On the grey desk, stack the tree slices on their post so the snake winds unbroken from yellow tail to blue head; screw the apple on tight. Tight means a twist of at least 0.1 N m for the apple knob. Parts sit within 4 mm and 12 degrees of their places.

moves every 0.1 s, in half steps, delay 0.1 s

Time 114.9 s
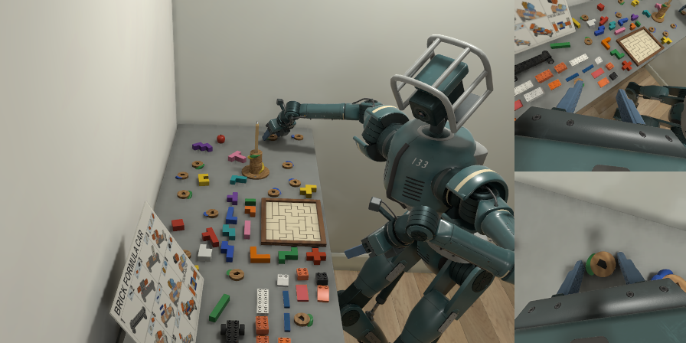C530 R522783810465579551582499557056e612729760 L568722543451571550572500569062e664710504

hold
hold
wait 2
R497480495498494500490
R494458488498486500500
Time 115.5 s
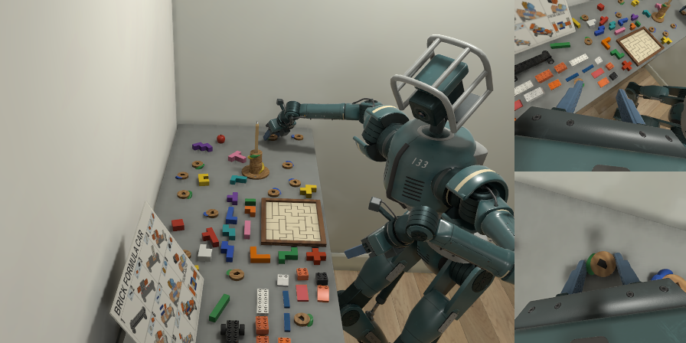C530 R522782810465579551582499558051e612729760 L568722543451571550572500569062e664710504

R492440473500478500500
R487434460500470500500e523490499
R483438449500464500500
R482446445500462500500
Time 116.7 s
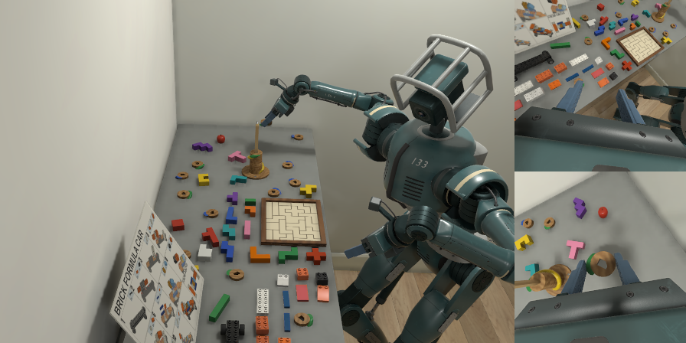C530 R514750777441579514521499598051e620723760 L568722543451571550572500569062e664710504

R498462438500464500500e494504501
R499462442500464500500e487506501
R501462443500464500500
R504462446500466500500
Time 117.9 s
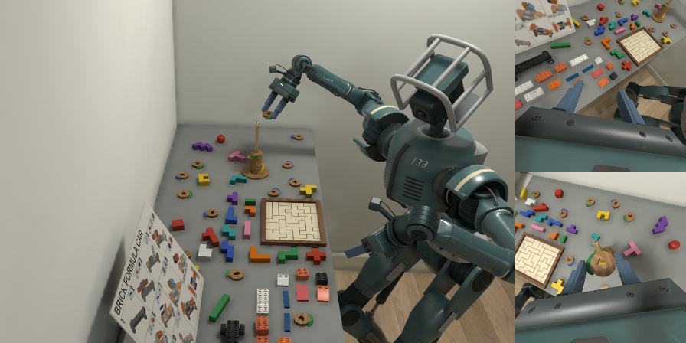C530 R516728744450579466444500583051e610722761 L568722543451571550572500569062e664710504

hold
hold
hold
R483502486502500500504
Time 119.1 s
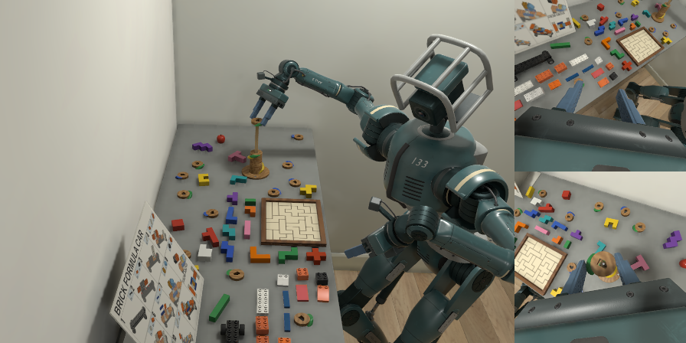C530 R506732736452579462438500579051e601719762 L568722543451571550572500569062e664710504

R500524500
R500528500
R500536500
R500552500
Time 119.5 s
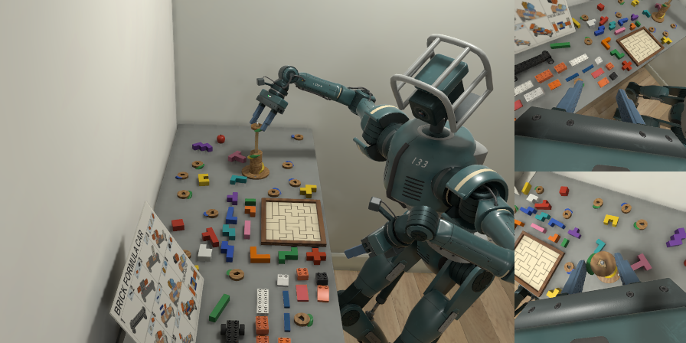C530 R506738736452579462438500579051e603720762 L568722543451571550572500569062e664710504

R500568500
R500574500e519514498
R502572500e511512498
R500558500e506506499
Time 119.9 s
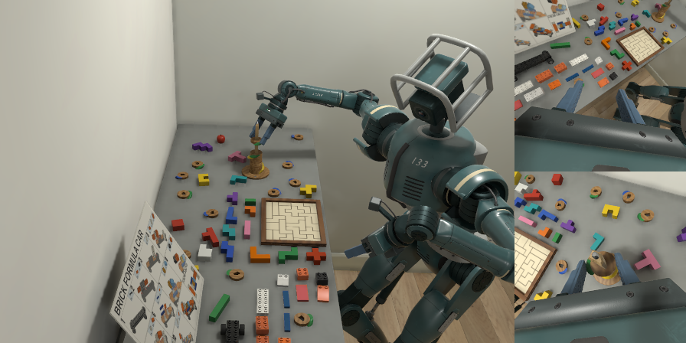C530 R506752736452579462438500579051e606722762 L568722543451571550572500569062e664710504

R500542500e504506499
R502526500
R500516500
R500508500
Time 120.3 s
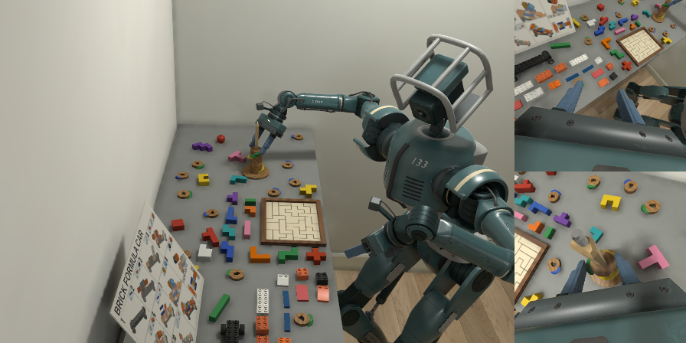C530 R506761736452579462438500579051e608723761 L568722543451571550572500569062e664710504

hold
hold
R500500500500500500516
hold
hold
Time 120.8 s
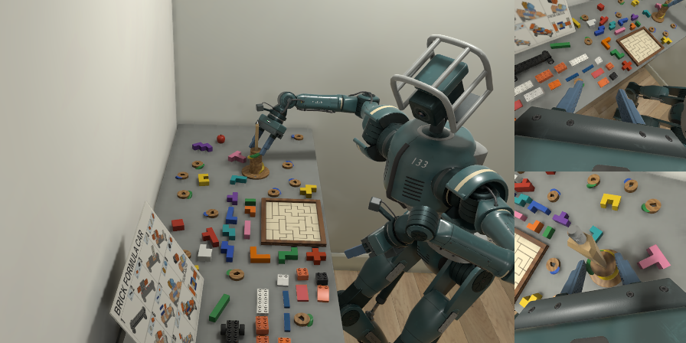C530 R506761736452579462438500579057e608723761 L568722543451571550572500569062e664710504

hold
hold
hold
R503490503
R512470511
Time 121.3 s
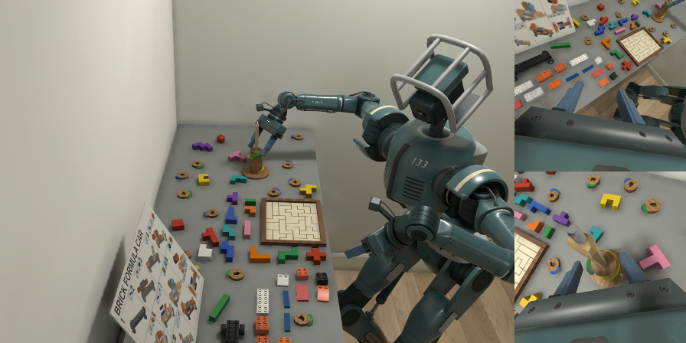C530 R507761736452579462438500579067e608723761 L568722543451571550572500569062e664710504

R509444512500502500500
R497420505e481490502
R475410492500504498489e458486503
R452416477500508500500e436476502
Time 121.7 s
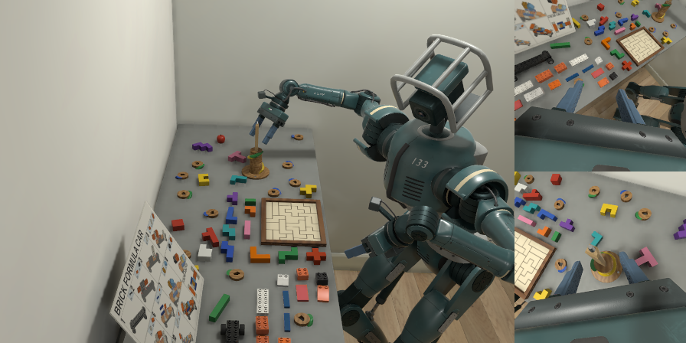C530 R507747737452579463439500579067e608722762 L568722543451571550572500569062e664710504

R435434460500510500500e427476497
R425458450500514500500e420476492
R417476444500516500500e418470489
R417498442500516500500e422474482
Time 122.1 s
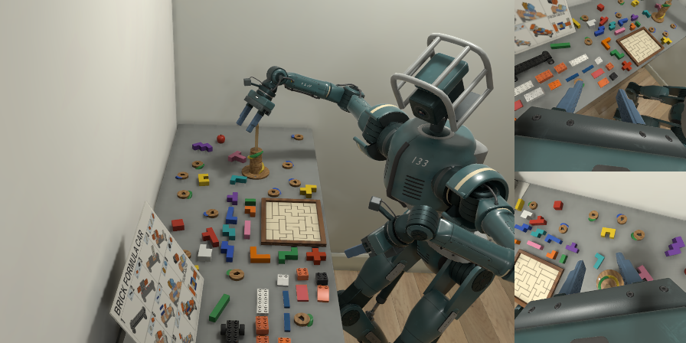C530 R492734728449579468447500585056e592716761 L568722543451571550572501569062e665709504

R418514438500516500500
R421524441500518502500
R425538444500518502500
R427546444500516502500
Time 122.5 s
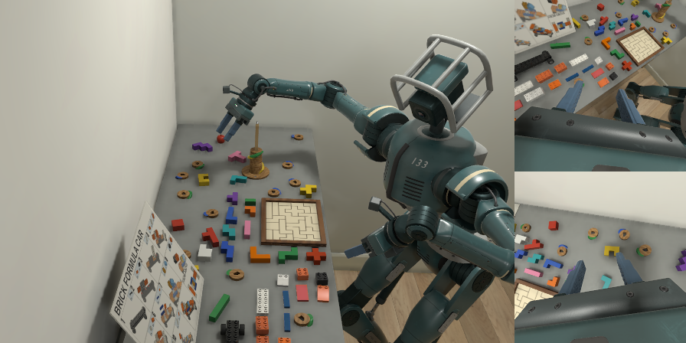C530 R474738715445580474458500591056e575711756 L568722543451571550572500569062e664710504

R430552447500514500500
R431560451500514500500
R435564454502514500500
R439570455502514500500e440502449
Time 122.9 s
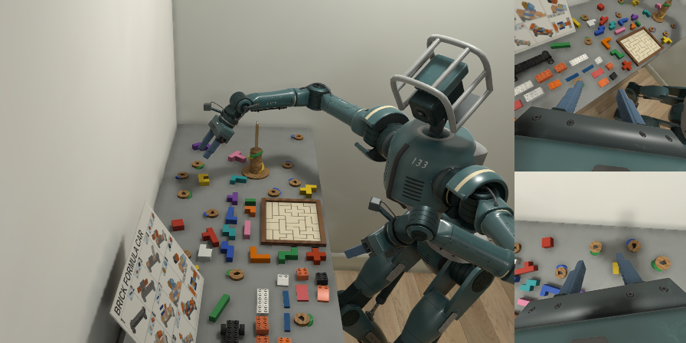C530 R458750704443580481468500595056e560710748 L568722543451571550572500569062e664710504

R440574457500514502500e442504450
R443580462500512502500e445510444
R453574471502510500500
R469560483502510500500
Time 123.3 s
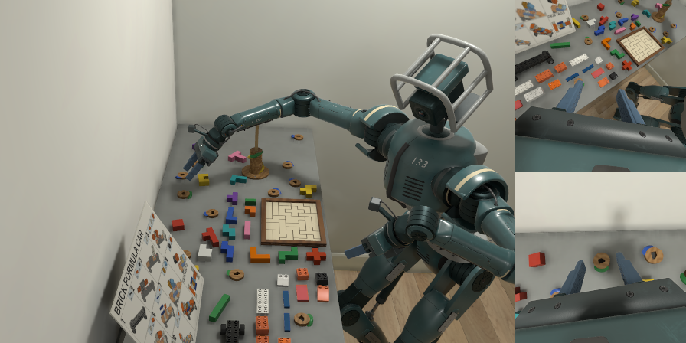C530 R446767694441580486477500597056e546711736 L568722543451571550572500570062e664710504

R485538494500508502500
R494518499
hold
hold
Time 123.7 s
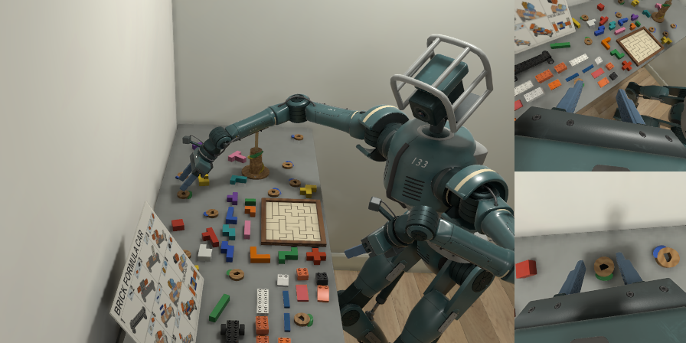C530 R442773693440579489482500598056e542714730 L568722543451571550572500569062e664710504

hold
R501520502
R500540502
R500546502
R500536500
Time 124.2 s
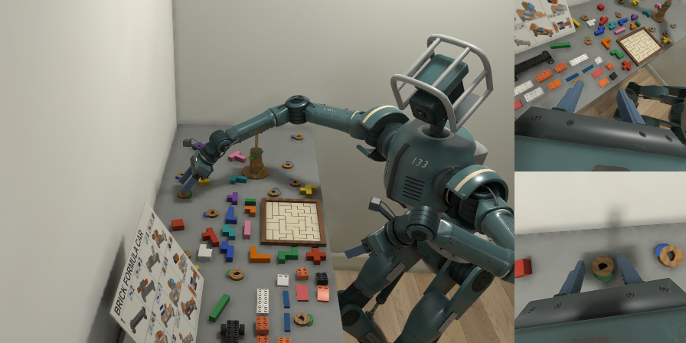C530 R443778693440579489482500598056e542715730 L568722543451571550572500569062e664710504

R500522500
R500510500
R500504500
hold
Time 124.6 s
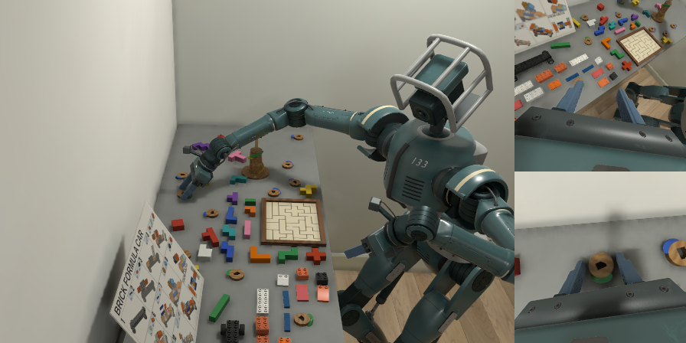C530 R443783693440579489482500598056e541717729 L568722543451571550572500569062e664710504

hold
R500500500500500500479
hold
hold
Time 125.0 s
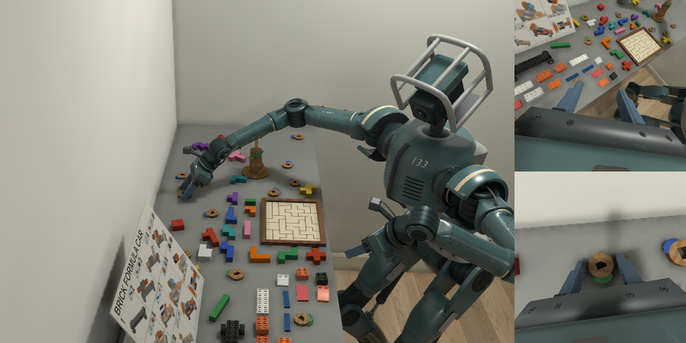C530 R443783693440579489482500598052e541717729 L568722543451571550572500569062e664710504

hold
hold
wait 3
R508478502500502500490
R518454502500506500500
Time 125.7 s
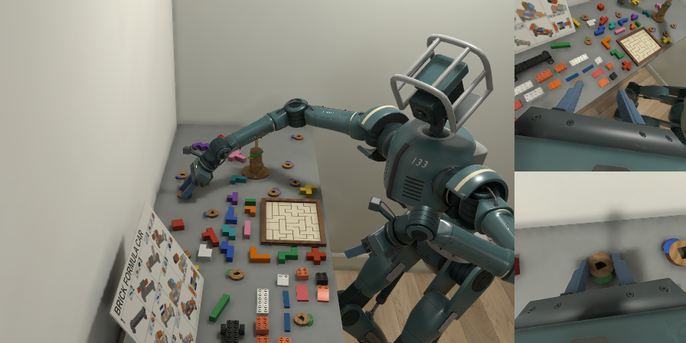C530 R443783693440579489482500598043e541717729 L568722543451571550572500569062e664710504

R542436506500512500500
R567430511500518498500
R582434517500522498500
R588440518500522500500
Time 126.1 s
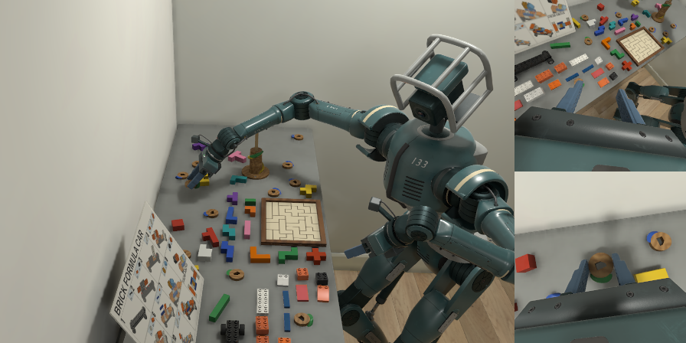C530 R452771694439579495490500600043e547713737 L568722543451571550572500569062e664710504

R592444521500522500500
R595446526500522498500
R593448532500520498500
R590450535500518498500
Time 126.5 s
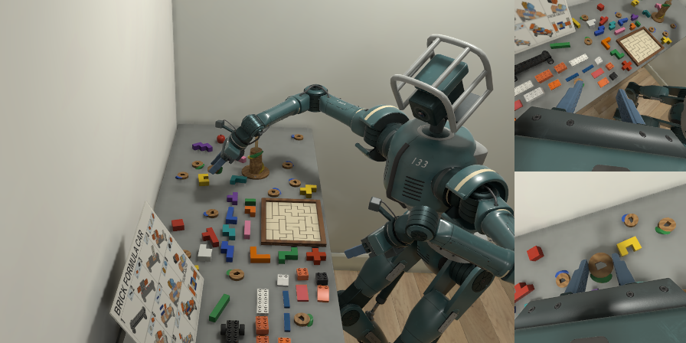C530 R471758699439579505507499600043e559710748 L568722543451571550572500569062e664710504

R587450541500516498500
R588448545500514500500
R585450550500512500500e575518532 Le500500498
R583450556500508498500e582526529
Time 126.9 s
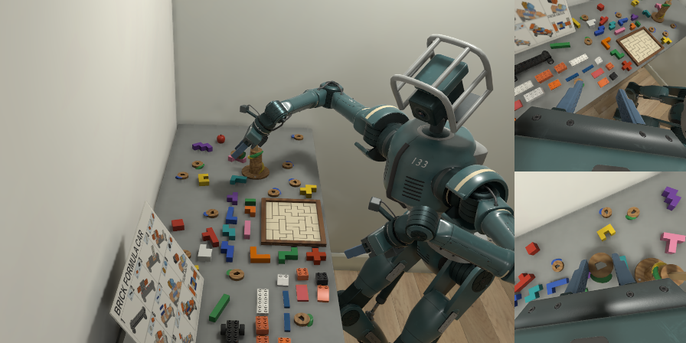C530 R491746707440579512519499598043e574711756 L568722543451571550572500569062e664710504

R576452561499504498500
R571452568
R567454575500498498500
R557456575500496498500e573532505
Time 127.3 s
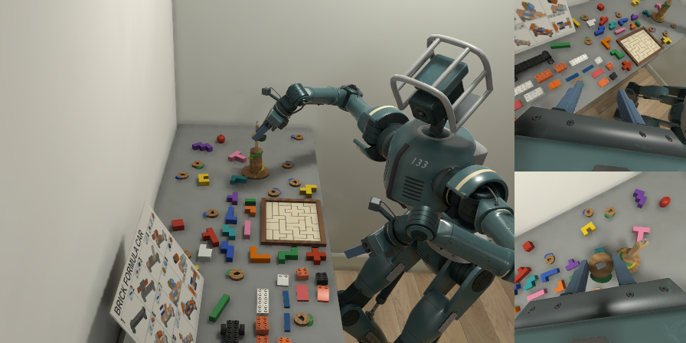C530 R508735721440579514523500597043e593716761 L568722543451571550572500569062e664710504

R536466568
R515478551500498500500
R504490528
hold
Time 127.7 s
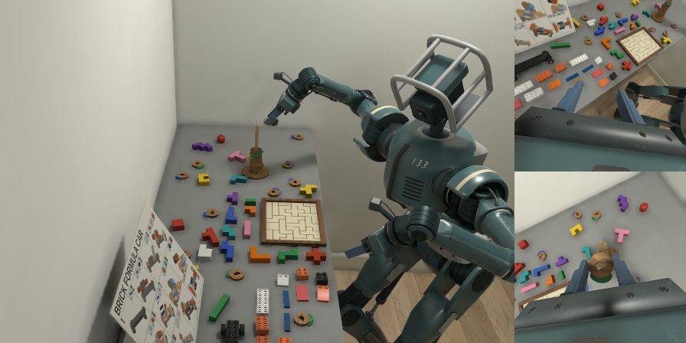C530 R516728734440579513521500598043e605721762 L568722543451571550572500569062e664710504

hold
hold
hold
R478500505500500500504
R457500509
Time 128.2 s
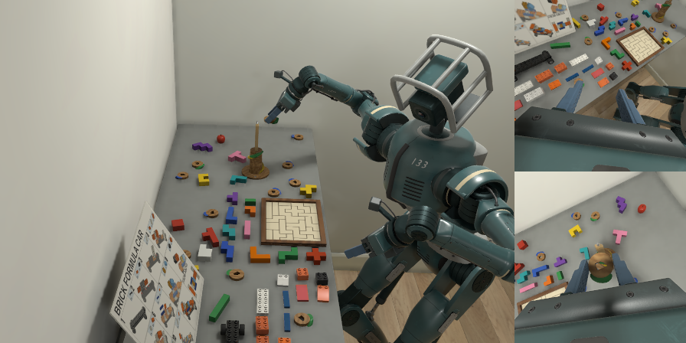C530 R516728736440579513521500598043e605721762 L568722543451571550572500569062e664710504

R451502509
R457504509
R472510506
R485516503
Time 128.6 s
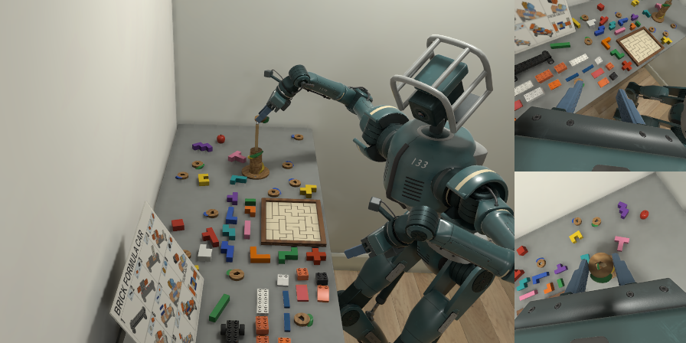C530 R507728737441579513521500598043e599718762 L568722543451571550572500569062e664710504

R496520501
R500522500
R500522500e506508499
R500524500
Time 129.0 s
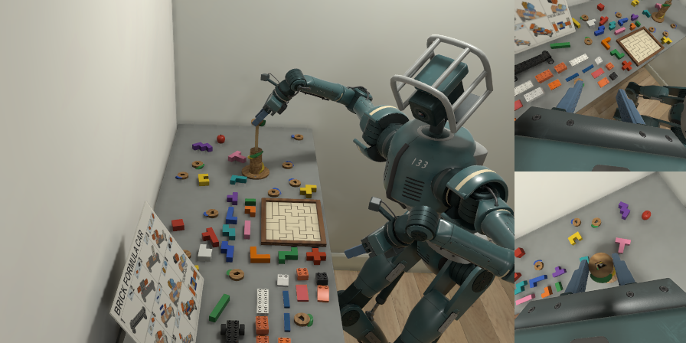C530 R505732738440579513521500598043e600718762 L568722543451571550572500569062e664710504

R500534500
R502550500
R502574500
R500588500e521506499
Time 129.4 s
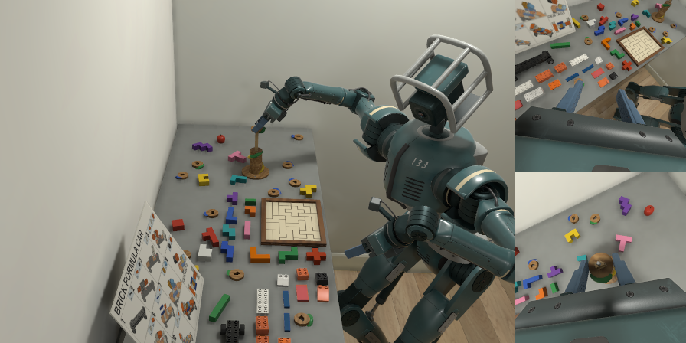C530 R505740738440579513521500598043e603719762 L568722543451571550572500569062e664710504

R500578500e516506500
R500556498500500500500e508504500
R502534500
R500518500
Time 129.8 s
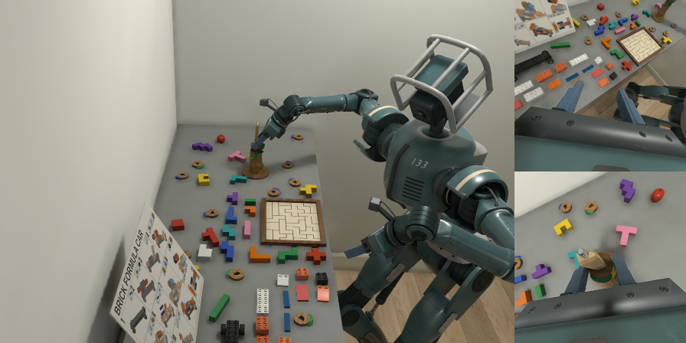C530 R505757738440579513521500598043e606720762 L568722543451571550572500569062e664710504

hold
R500502500
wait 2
R500500500500500500516
hold
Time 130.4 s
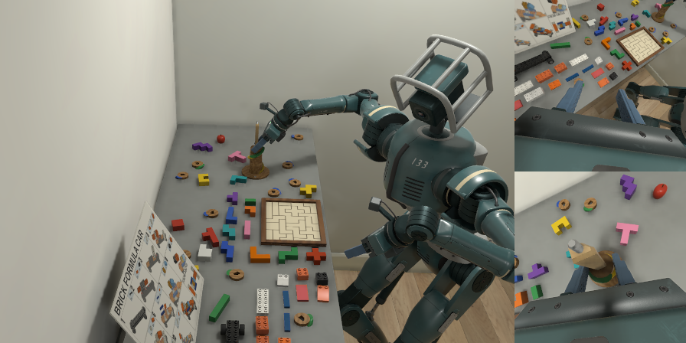C530 R505759738440579513521500598043e606720762 L568722543451571550572500569062e664710504

hold
hold
hold
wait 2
R500496500 L500498500
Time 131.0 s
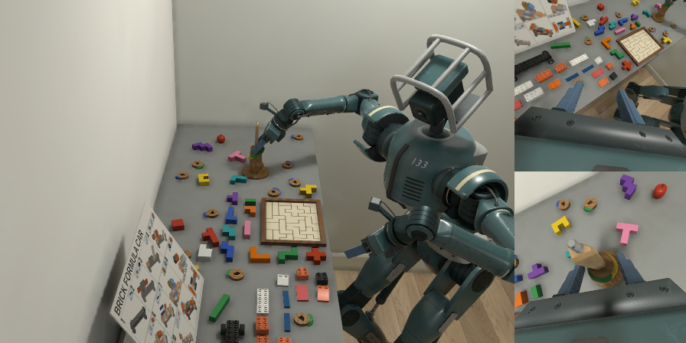C530 R505759738440579513521500598059e606720762 L568722543451571550572500569062e664710504

R500486500e498488500 L500488500e500490500
R500472500e498474500 L500472500e500476500
R500460500e498466500 L500460500e498466500
R500458500e498464500 L500458500e496464499
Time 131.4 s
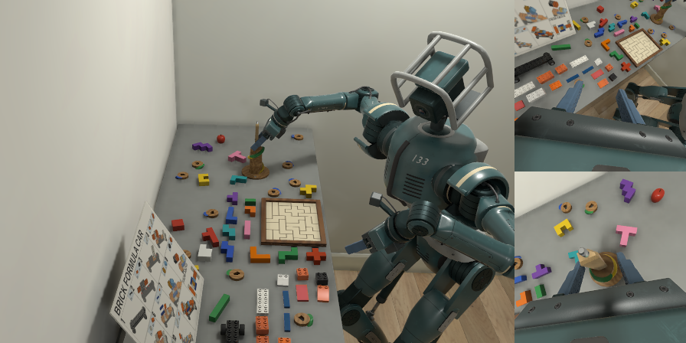C530 R505754738440579513521500598059e606718762 L568717543451571550572500569062e664707504

R500460500e498462500 L500460500e498464500
R500462500e498464500 L500462500e500464500
R500468500e500468500 L500468500e502468500
R500470500e500468500 L500470500e500468500
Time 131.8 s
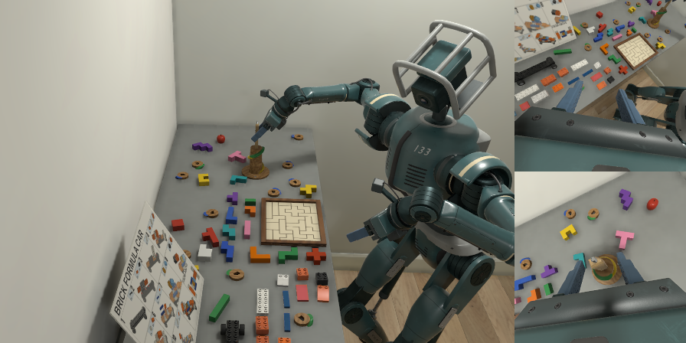C530 R505745738440579513521500598059e606710762 L568708543451571550572501569062e664699504

R500472500e500470500 L500472500e500470500
R500470500e498470500 L500470500e500470498
R500472500e500470500 L500472500e500470500
R500470500e500470500 L500470500e500470500
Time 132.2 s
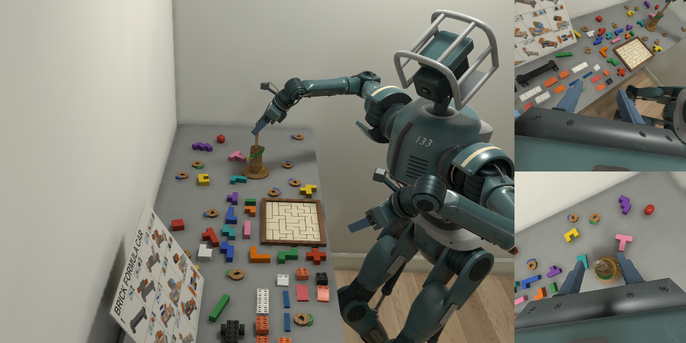C530 R505739738440579513521500598059e606703762 L568702543451571550572500569062e664693504

R500470500e500470500 L500468500e500470500
R500470500e500470500 L500470500e500470500
R500472500e500470500 L500472500e500470500
R500470500e500470500 L500472500e500470498
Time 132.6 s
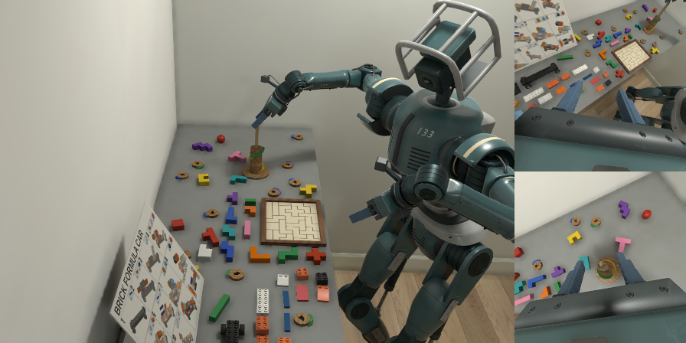C530 R505732738440579513521500598059e606696762 L568695543451571550572500569062e664686504

R500468500e500468500 L500468500e500468500
R500468500e500468500 L500468500e500468500
R500474500e500470500 L500474500e502470500
R500484500e500472500 L500486500e504472499
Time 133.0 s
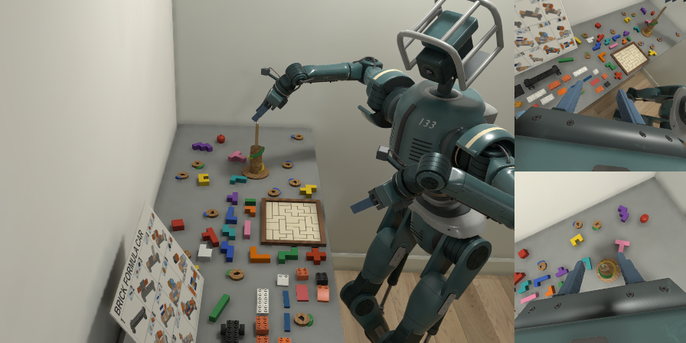C530 R505725738440579513521500598059e606689762 L568689543451571550572500569062e664679504

Le504484499
hold
hold
hold
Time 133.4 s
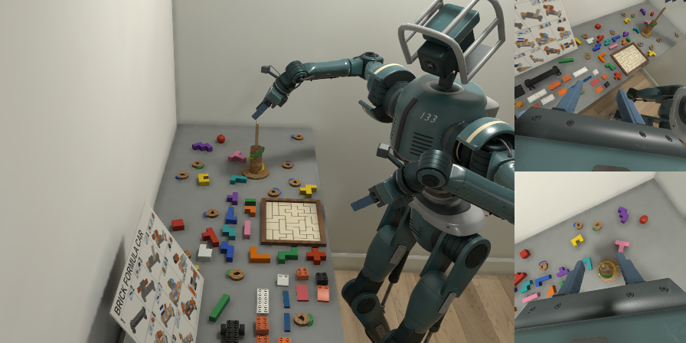C530 R505724738440579513521500598059e606685762 L568688543451571550572500569062e665675504

R499500498500498500506 L500498500
R493500484500492500500e492504500
R485498466500484498500e476506498
R472498436500474498500
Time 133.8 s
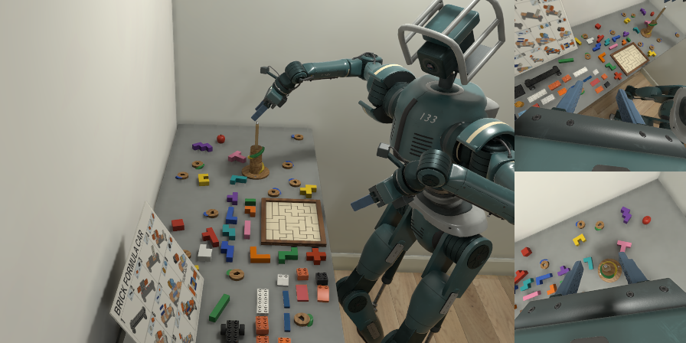C530 R504725735440579511517500599065e606685762 L568688543451571550572500569062e664676504

R461500409500466500500
R462506397500462500500
R465506395500462500500
R467508394500462502500
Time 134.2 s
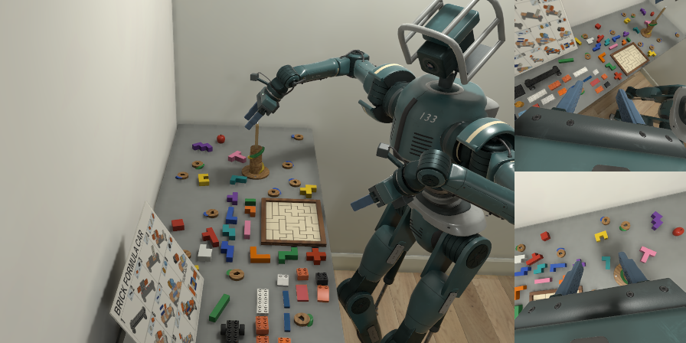C530 R496725716440580495491499600065e594683761 L568688543451571550572500569062e665675504

R469510394500462502500
R473512393498462500500
R477514394498462500500
R479518395500462500500
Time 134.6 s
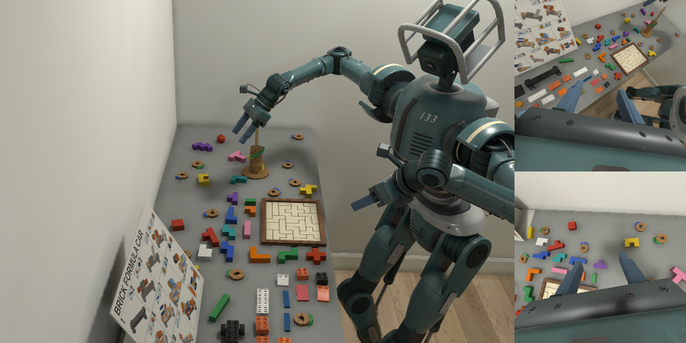C530 R490728693444580478463500593065e577679757 L568688543451571550572500569062e665675504

R480520393500462500500
R484522394500464500500
R488524393500466500500
R492526393500466500500e431488443 Le500502500
